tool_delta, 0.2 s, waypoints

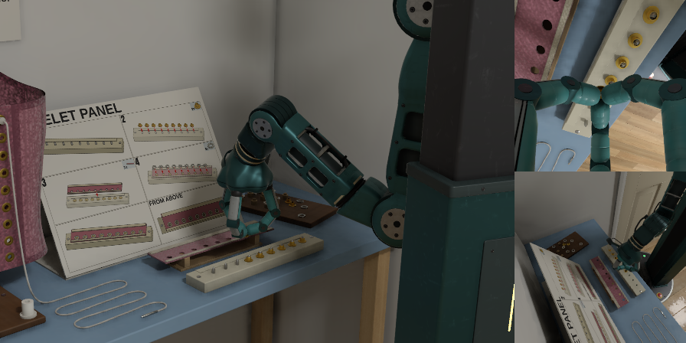R -9 577 1442, 0 100 1, 63 1 -77, 3, tips 0 -9 136, 9 5 136, -9 5 136. Base. Camera 1391, 1 30 95, 100 -3 0

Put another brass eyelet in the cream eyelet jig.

R472518513499499492497t500505497i492496494m508496493 B500500500
